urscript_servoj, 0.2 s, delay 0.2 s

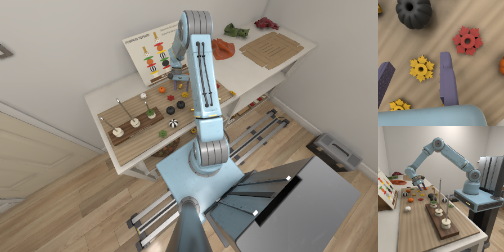R joints 27 50 10 90 -19 84 -5, 517 -131 93, -41 37 -84, 66 75 1, 65. Torso joints 555. Camera -8 147 702, 37 -27 -89, -58 -81 0
servoj([0.4655, 0.8783, 0.1675, 1.5748, -0.3253, 1.4658, -0.0871])
rq_move(25)
set_torso([0.555])

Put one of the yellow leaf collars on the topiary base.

servoj([0.4825, 0.9340, 0.1538, 1.5041, -0.4110, 1.5107, -0.1815])
